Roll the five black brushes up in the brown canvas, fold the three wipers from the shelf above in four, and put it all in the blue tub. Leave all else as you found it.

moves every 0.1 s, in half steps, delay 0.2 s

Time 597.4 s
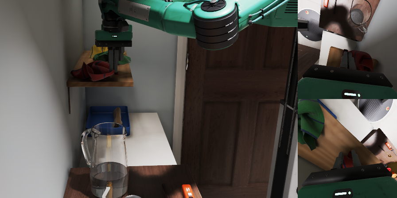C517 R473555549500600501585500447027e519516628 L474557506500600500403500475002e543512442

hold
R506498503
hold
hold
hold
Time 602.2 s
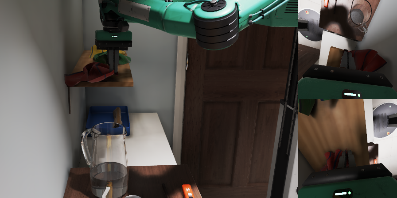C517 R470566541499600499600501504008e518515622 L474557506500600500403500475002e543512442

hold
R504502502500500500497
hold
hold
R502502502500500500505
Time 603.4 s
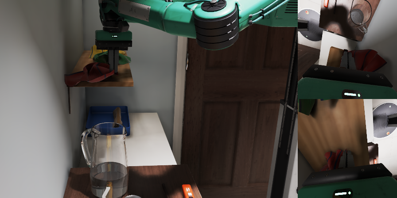C517 R470565541499600499600501504003e518515622 L474557506500600500403500476002e543512442

R511450523501494506500 L509472513497512508500
R517438530501494510500 L516462518497512510500
R522430535500494514500 L522456521498512514500
R530430540498496516500 L530450522498508516500
R537436541498498516500 L538446523498506518500
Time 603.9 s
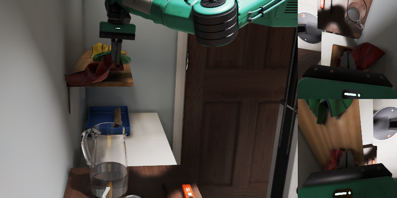C517 R472553547492600499599508509003e517511629 L476550509493600499401493486002e542510441

R545446542498498518500 L549450526498504520500
R556456539500500518500 L557458527498500520500
R564464536500500518500 L565466526498500516500
R569472532498500516500 L572472525498500514500
R575484531498500514500e517496542 L576484525498500514500e501488490
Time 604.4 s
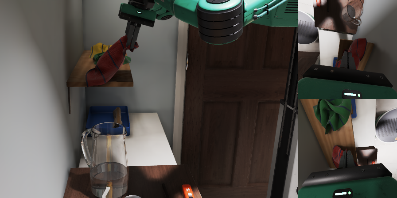C517 R484538558475597497596525510003e520508645 L488538516475597497404475490002e544508437

R579494527501500512500e509478543 L580494524498500514500e499478488
R580504524501500512500e510482535 L580502520499500512500e499484492
R578510519499500510500 L578510519499500510500e496486496
R569514514499500508500 L569516516499500508500e496494502
R557516511499500506500 L557516513e500506504
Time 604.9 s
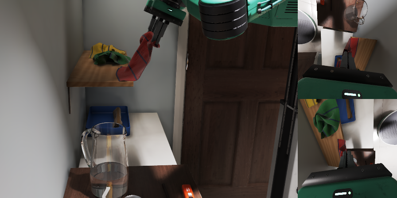C517 R504536565462593496592538510003e524505657 L509535522462592496408462490002e545505434

R541514509 L543514509500500502500e498498504
R532512506500500502500 L532512506e492482499
L518506502500500502500e494484499
R506500501
hold
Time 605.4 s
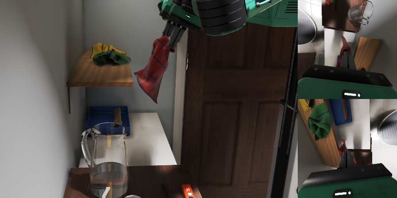C517 R516539568459591495590542509003e528510660 L521539524458591496410458490002e543503435

hold
hold
hold
R502498498
hold
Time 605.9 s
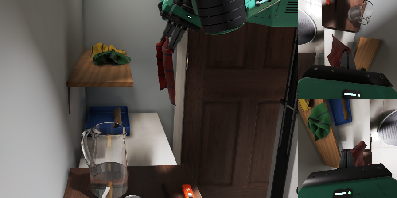C517 R516539568459591495590542509003e528510660 L521539524458591496410458490002e543503435

hold
hold
hold
hold
hold
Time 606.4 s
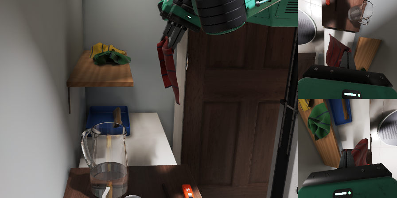C517 R516539568459591495590542509003e528510660 L521539524458591496410458490002e543503435

hold
hold
hold
hold
hold
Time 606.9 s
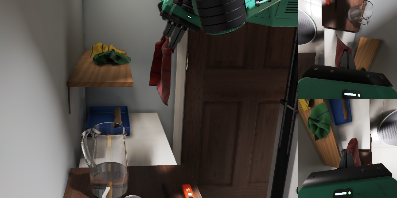C517 R516539568459591495590542509003e528510660 L521539524458591496410458490002e543503435

hold
hold
hold
hold
hold
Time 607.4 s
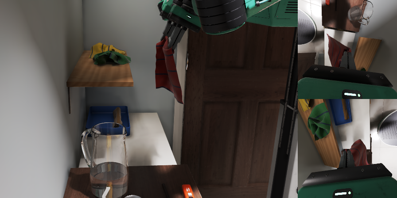C517 R516539568459591495590542509003e528510660 L521539524458591496410458490002e543503435

hold
hold
hold
hold
hold
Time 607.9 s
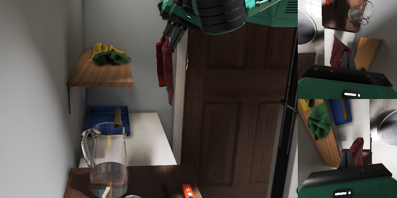C517 R516539568459591495590542509003e528510660 L521539524458591496410458490002e543503435

hold
hold
hold
hold
hold
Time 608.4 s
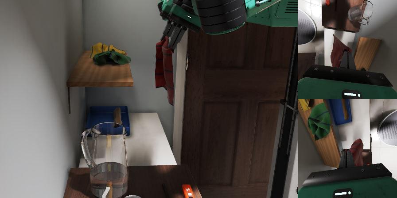C517 R516539568459591495590542509003e528510660 L521539524458591496410458490002e543503435

hold
hold
hold
hold
hold
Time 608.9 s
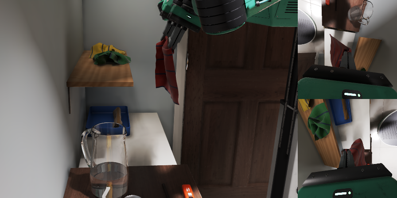C517 R516539568459591495590542509003e528510660 L521539524458591496410458490002e543503435

hold
hold
hold
hold
hold
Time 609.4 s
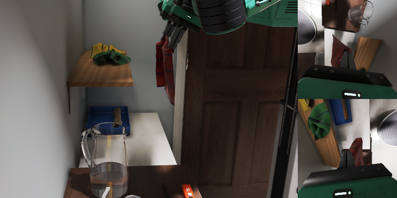C517 R516539568459591495590542509003e528510660 L521539524458591496410458490002e543503435

hold
hold
hold
hold
hold
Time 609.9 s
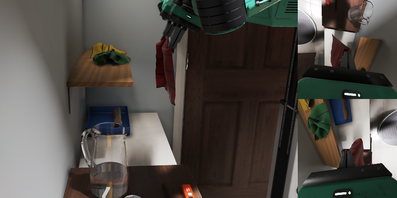C517 R516539568459591495590542509003e528510660 L521539524458591496410458490002e543503435

hold
hold
hold
hold
hold
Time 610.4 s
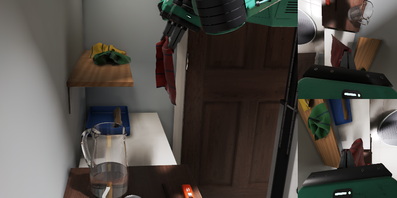C517 R516539568459591495590542509003e528510660 L521539524458591496410458490002e543503435

Re504512496
Re517538492
Re526556485
R504500500e530562481
Re533562478
Re533560476
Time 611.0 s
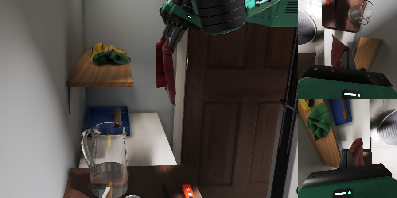C517 R516539568459591495591541509003e531517659 L521539524458591496410458490002e543503435

Re531554475
hold
Re507510493
hold
hold
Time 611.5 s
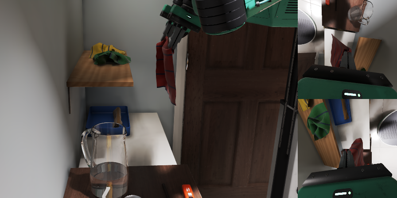C517 R517540568459591495591541509003e538531653 L521539524458591496410458490002e543503435

hold
hold
R504500504 L504500500
R503502510502500502500e498484518 L504502500
R503502512e495478524 L504502500500500502500
R503500510e495482522 L504502500
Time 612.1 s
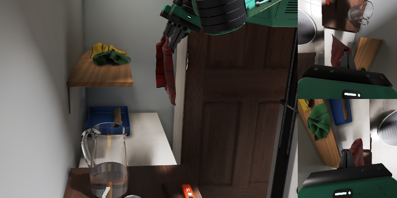C517 R517540568458591496590542509003e539532653 L521539524458591496410458490002e543503435

R503500510500500502500e497484522
R503500510e497484522 L504500498500500502500
R503500512e499484522 L504502498
R505500511500498502500e499484522 L504502498
R505502511e500482520 L504502500500500502500
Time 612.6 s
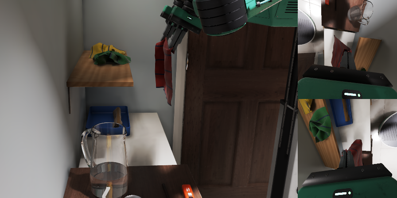C517 R516540572457590496590543509003e538526659 L522540524457590495410457490002e544503435

R503502512500500502500e500482520
R503500510e500482518 L504500498
R503500510e500482518 L504502498498500502500
R502498498e500502498 L502498500500500500500
L502496500500500500500
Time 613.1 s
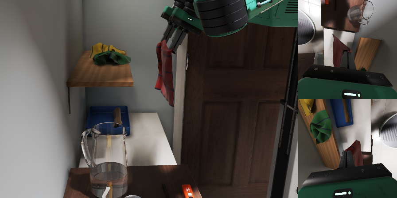C517 R517541575456590495589544510003e538522665 L522541524456590495411456490002e544504435

hold
hold
hold
hold
hold
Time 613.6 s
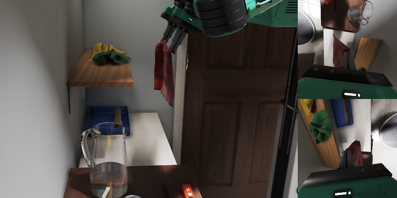C517 R517541574456590496589544510003e538522664 L522541524456590495411456490002e544504435

hold
hold
hold
hold
hold
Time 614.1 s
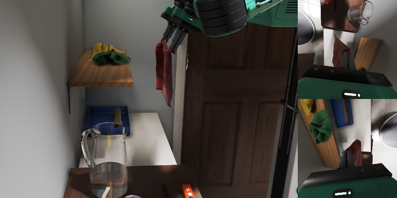C517 R517541574456590495589544510003e538522664 L522541524456590495411456491002e544504435

hold
hold
hold
hold
hold
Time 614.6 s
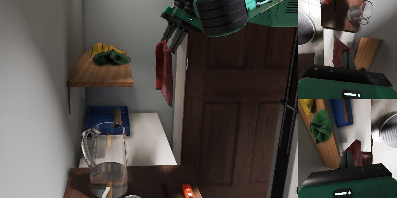C517 R517541574456590495589544510003e538522664 L522541524456590495411456491002e544504435

hold
hold
hold
hold
hold
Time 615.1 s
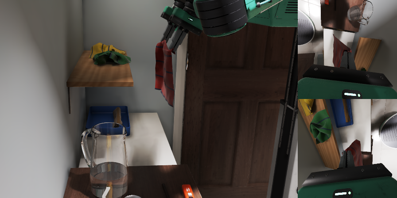C517 R517541574456590495589544510003e538522664 L522541524456590495411456491002e544504435

hold
hold
R502500500500500502500 L502500498
R502506500e500508500 L502506498e500508498
R502516500e498518500 L502516498e500518498
R502526500e498528498 L502526500e500528500
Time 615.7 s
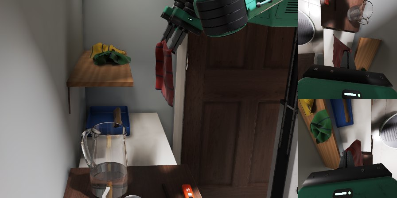C517 R517541574455589495589545510003e538522664 L522541524456590495411456490002e544504435

R502536500e500536500 L502536500e500536500
R502546500e502542500 L502546500e502544498
R502552500e504544502 L502552498e504548498
R504546500e502544500 L502548498e502546498
R504542500e500544500 L502542500e500544498
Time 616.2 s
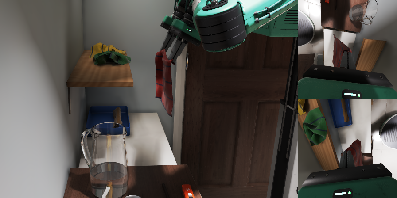C517 R517552574455589495589545510003e539531665 L522551524456590495411456490002e544513435

R502540500e498542498 L502540500500500502500e500542500
R502542500e498542498 L504542500e500542500
R502540500e498542498 L504540500e500542500
R502544500e500544500 L502542498e502544498
R502544500e500544500 L502544498e502544498
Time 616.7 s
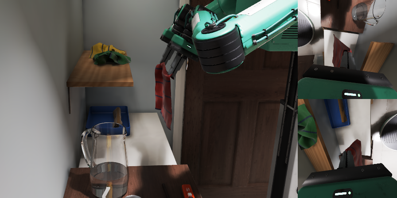C517 R517564574455589495589545510003e539543665 L522564524455589495411455491002e544525435

R502542500e500544498 L502542500e500544498
R502540500e498542498 L502540500e500542500
R502542500e498542500 L502542500e500544498
R502542500e500544500 L502544498e502544498
R502538500e498542498 L502540498e500542498
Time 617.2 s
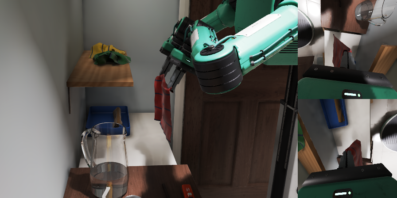C517 R517577574455589495589545510003e539555665 L522576524455589495411455491002e544537435

R504542500e500542498 L502540500e500542500
R504542500e500542500 L502540500e500542500
R502540500e498542498 L502540500e500542498
R502534500e496540498 L502534498e498540500
R502524500e495534495 L502526498e498532500
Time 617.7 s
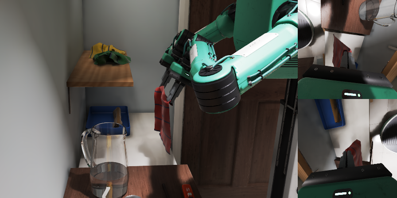C517 R517589574455589495589545510003e539567665 L522588524455589495411455491002e544549435

R502514500e496520498 L502514500e498518500
hold
hold
hold
hold
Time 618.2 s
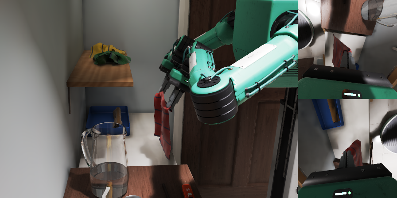C517 R517593574455589495589545510003e538575664 L522593524455589495411455491002e544556435

hold
hold
hold
hold
R502498498e507514493
Re520536484
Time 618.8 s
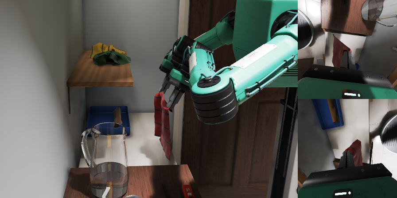C517 R517594574455589495589545510003e538575664 L522593524455589495411455491002e544556435

Re529550479
Re531552477
Re531550475
hold
R502500500e507510495
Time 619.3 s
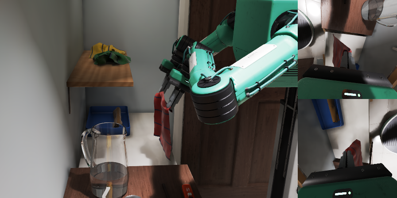C517 R517593574456589495589545510003e544584660 L522593524455589495411455491002e544556435

Re504504498
hold
hold
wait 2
R502506502e499494508 L504508500
R504514502e498488516 L504516502
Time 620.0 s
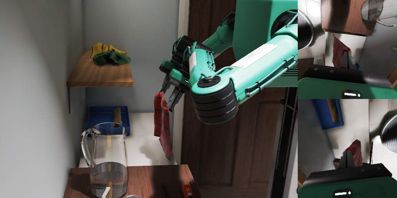C517 R517594574455589495589545510003e547588658 L522593524455589495411455491002e544556435

R504524504e501484522 L504524504
R501532506e509490523 L502532504
R498538504e516498520 L500540504
R494544503 L494544503
R488544503 L486544502
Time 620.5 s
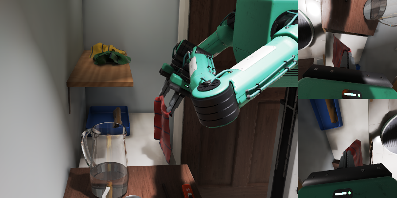C517 R517599575455589496589545510003e547586663 L522599525455589495411455491002e545559435

R480542502 L480544500
R472538501 L472540499
R466538498 L466538498
R464536498 L464536498
R464534498 L464534496
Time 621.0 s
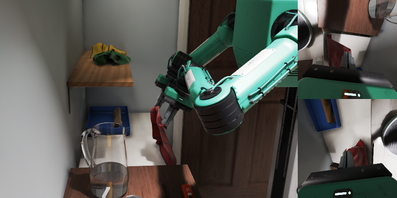C517 R512611575455589496589545510003e551587666 L517611526455589495411455491002e547564435

R462534498 L462534496
R462534498500502500500 L462534496500500500500
R462532498500502498500 L462534496500500498500
R462532498500500498500e500512486 L462532496500500498500
R460532497500500496500e500514482 L460532497500500496500
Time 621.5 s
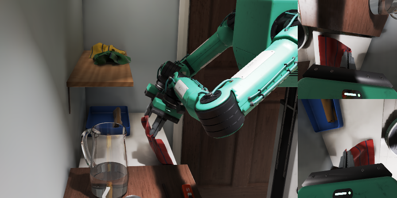C517 R501621575456590496589545509003e551588665 L506622525456589495411455491002e548566436

R460532497500500496500 L460532497500500496500
R460532499500500496500 L460532495500500496500
R460532497500500496500 L460532495501500494500
R460530497501500494500 L458530495501500494500
R460530497501500492500 L460530495501500494500e488498517
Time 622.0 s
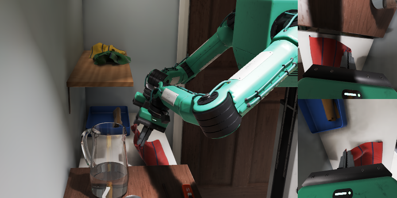C517 R489631574459591496591541510003e550590661 L495631524459591495409459491002e547567439

R460532497501500490500 L460532495501500492500
R462532498501500490500 L460532495501500490500
R460530495501500488500 L460532495502500486500
R462530496502500486500 L462530496502500486500
R466526498501500488500 L466526494501500488500
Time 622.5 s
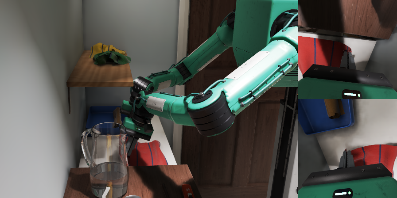C517 R478641573467594497594533510003e545590654 L483641523467594496406467490002e544568444

R472520499501500490500 L472520495501500490500
R480514498501500492500 L480514498501500492500
R488508499501500494500 L486510498501500494500
R494504499
R500500500
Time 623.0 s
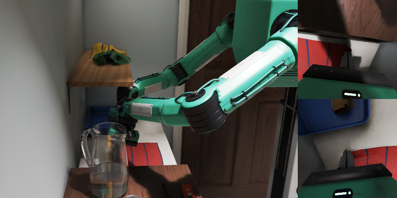C517 R469648572478598498597522511003e540589646 L474648522478598498403478490002e541569451

hold
L502498498
hold
hold
hold
R500498502
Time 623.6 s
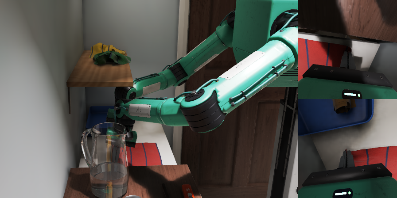C517 R468649572479598498597521511003e539589645 L473649522479598498403479490002e540569452

hold
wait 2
R504492500 L504492500
R508486499500500502500 L506486499500498502500
R510478499500500504500 L508480499500498504500
R514474498499500506500 L512474499497500506500
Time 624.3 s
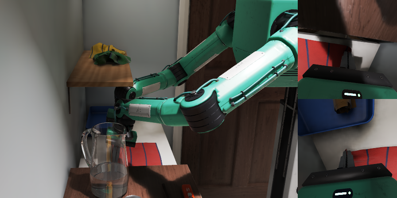C517 R468648572479598498597521511003e539589645 L474648522479598498403479490002e540569452

R520470498499500506500 L518470498497500506500
R524468499499500506500 L524468499499500508500
R529468497499502508500 L530468500499500508500
R533472496499500508500 L534472498499500506500
R538478498499500506500 L536478500499500506500e506492481
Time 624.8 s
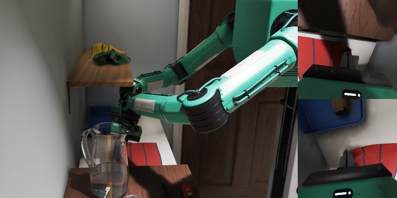C517 R472641572474597497596526510003e541588649 L477641522474596497404474490002e541567447

R540484501500500504500 L540484499
R540490499 L540488499500500502500
R542494499 L542494499
R542500499 L542500499
R542506499500500498500 L544506499500500498500
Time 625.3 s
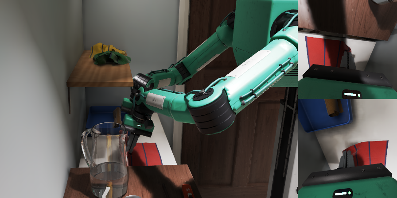C517 R482636571469595496595531510003e545590654 L487636522469595497405469490002e544566441

R542510499500500496500 L542510499501500494500
R542514499501500492500 L540514501501500492500
R538518500501500490500 L538518500501500492500
R536520500501500490500 L538522500499500490500
R534524500501500490500 L534526502499500488500
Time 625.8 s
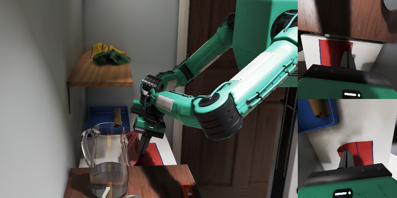C517 R493638571472596497596528510003e549592656 L498638522472596497405472489002e548568438

R530528502501500488500 L530526502501500488500
R526526501501500488500 L526524501501500490500
R522520501501500490500 L522522501501500490500
R518516500501500492500 L516516502501500492500e500502502
R512512501 L512510501500500496500e498500502
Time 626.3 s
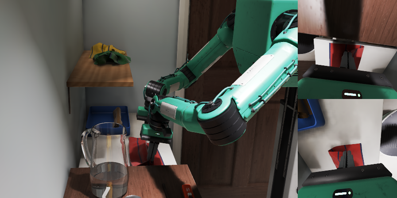C517 R501645571482598498598518510003e552594656 L507645522482598498402482489002e550572438

R506504501500500498500 L506504501500500498500
hold
hold
hold
R502500500 L504500498
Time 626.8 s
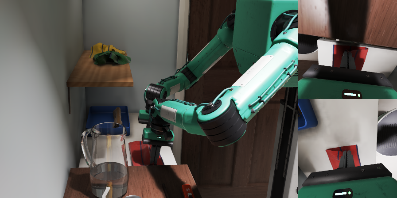C517 R504648571487599498599514510003e553595656 L509648522486599498402486489002e550572439

L508502499
R502502500 L512502499
R502504500 L516502500
R502504498 L516502500
R502502498 L516502500
R504502500 L514502500
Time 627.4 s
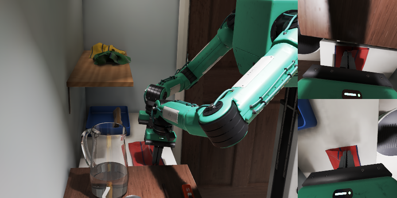C517 R504649571486599498599514510003e553595656 L512649522486599498402486489002e551573438

L510502499
R502500500
hold
hold
hold
R504498502500500500510 L504498500500500500510
